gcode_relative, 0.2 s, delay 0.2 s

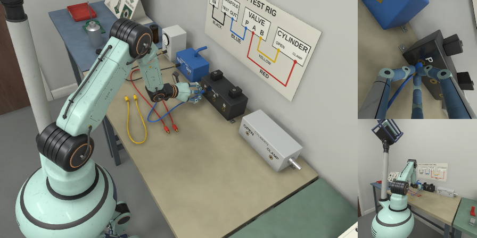R 577 264 48, 90 9 -43, 29 -85 44, 6, tips 0 -14 144, 7 4 142, -10 5 144. Base. Camera 45 -589 924, 31 61 -73, 90 -43 2

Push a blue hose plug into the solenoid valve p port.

G91 G1 X2.2 Y0.2 Z0.0 A0.0 B0.0 C0.0 S4.4
